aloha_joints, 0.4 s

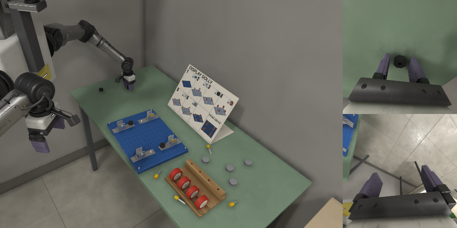R joints 97 77 -71 138 111 -106 65, 311 -323 473, 0 0 -100, 0 -100 0, 94. L joints -7 76 -32 80 81 -50 45, 295 640 23, 0 0 -100, -75 66 0, 45. Torso joints 482. Base. Camera 710 -853 1052, -5 77 -63, 99 12 6
[-0.123, 1.328, -0.561, 1.391, 1.407, -0.865, 0.791, 0.48, 1.697, 1.336, -1.232, 2.414, 1.945, -1.850, 1.135, 1.00, 0.482, 0.000, 0.000, 0.000]

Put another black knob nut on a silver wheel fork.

[-0.120, 1.322, -0.561, 1.383, 1.403, -0.867, 0.793, 0.05, 1.697, 1.336, -1.231, 2.414, 1.945, -1.850, 1.135, 1.00, 0.482, 0.000, 0.000, 0.000]
